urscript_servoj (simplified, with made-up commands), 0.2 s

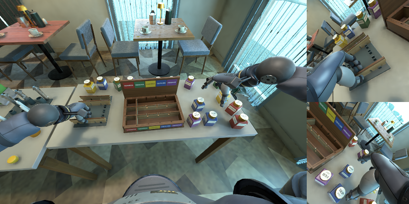R joints 66 84 -60 129 -107 64 -148, 451 -302 174, 0 0 -100, 96 29 0, 96, tips 15 -11 123, 23 106 124, 6 106 125, -10 40 66, -21 39 59. L joints 32 75 -47 129 41 -63 56, 455 302 50, 0 0 -100, -100 2 0, 15, tips 15 -32 124, 24 -62 125, 7 -61 125, -10 -40 66, -21 -39 60. Torso joints 666. Base. Head -5 51. Camera 126 -6 552, 63 -5 -78, -9 -100 0
right: servoj([1.1542, 1.4575, -1.0480, 2.2570, -1.8626, 1.1208, -2.5854])
right: rq_move(0)
right: set_thumb([0.015, -0.011, 0.123])
right: set_index([0.023, 0.106, 0.124])
right: set_middle([0.006, 0.106, 0.125])
right: set_ring([-0.010, 0.040, 0.066])
right: set_little([-0.021, 0.039, 0.059])
left: servoj([0.5574, 1.3100, -0.8286, 2.2471, 0.7181, -1.1072, 0.9798])
left: rq_move(216)
left: set_thumb([0.015, -0.032, 0.124])
left: set_index([0.024, -0.062, 0.125])
left: set_middle([0.007, -0.061, 0.125])
left: set_ring([-0.010, -0.040, 0.066])
left: set_little([-0.021, -0.039, 0.060])
set_torso([0.666])
set_base([0.000, 0.000, 0.0000])
set_head([-0.0855, 0.8866])

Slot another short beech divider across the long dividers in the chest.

right: set_thumb([0.015, -0.012, 0.123])
right: set_middle([0.006, 0.105, 0.125])
right: set_ring([-0.010, 0.040, 0.067])
left: servoj([0.5488, 1.3075, -0.8322, 2.2454, 0.7049, -1.1007, 0.9854])
left: rq_move(237)
left: set_thumb([0.015, -0.037, 0.124])
left: set_index([0.024, -0.058, 0.125])
left: set_middle([0.007, -0.056, 0.125])
set_head([-0.0837, 0.8847])
